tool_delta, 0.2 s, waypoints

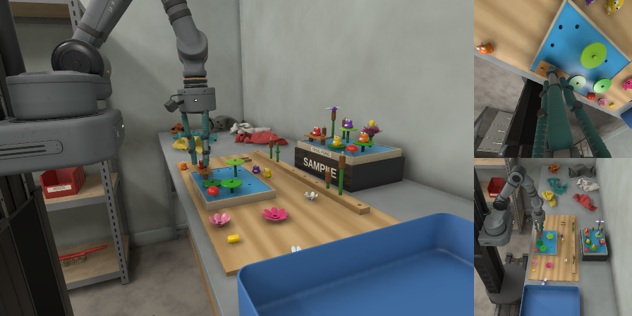R -109 198 728, 0 100 0, 100 0 7, 29. Base. Camera 279, -1 26 96, 100 5 0

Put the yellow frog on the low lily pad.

R500502489500500500500 B500500500
